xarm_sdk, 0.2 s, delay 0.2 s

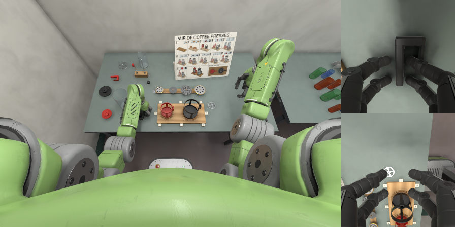R 483 -374 261, 0 0 -100, -100 -1 0, 34, tips 19 -25 147, 18 25 147, -18 25 147, -18 -25 147. L 473 181 15, -1 0 -100, 27 96 0, 23, tips 19 20 146, 18 -19 146, -18 -19 146, -18 21 146. Base. Head 0 66. Camera 92 -1 852, 41 0 -91, 0 -100 0
right.set_servo_cartesian([483.3, -374.5, 260.7, -179.9, 0.0, -89.5])
right.set_gripper_position(226)
right.move_thumb(18.8, -24.8, 146.7)
right.move_index(18.4, 24.8, 146.7)
right.move_middle(-18.4, 24.8, 146.8)
right.move_ring(-18.4, -24.9, 146.8)
left.set_servo_cartesian([473.3, 180.8, 14.7, -179.8, -0.4, 164.4])
left.set_gripper_position(157)
left.move_thumb(18.6, 20.5, 146.1)
left.move_index(18.4, -18.8, 146.0)
left.move_middle(-18.4, -18.7, 145.7)
left.move_ring(-18.4, 20.8, 146.2)
base.move(0.0, 0.0, 0.0)
head.move(0.0, 66.0)

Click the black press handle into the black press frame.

right.set_servo_cartesian([483.6, -374.4, 260.6, -180.0, 0.0, -89.5])
right.set_gripper_position(228)
right.move_thumb(18.8, -24.7, 146.8)
right.move_index(18.4, 25.2, 146.8)
right.move_middle(-18.4, 25.2, 146.9)
right.move_ring(-18.4, -25.2, 146.9)
left.set_servo_cartesian([473.1, 180.4, 16.1, -179.7, -0.5, 164.4])
left.set_gripper_position(169)
left.move_thumb(18.6, 20.2, 146.1)
left.move_index(18.4, -21.5, 146.6)
left.move_middle(-18.4, -21.3, 146.4)
left.move_ring(-18.4, 21.0, 146.8)
base.move(-0.1, 0.1, 0.0)
head.move(0.0, 65.9)
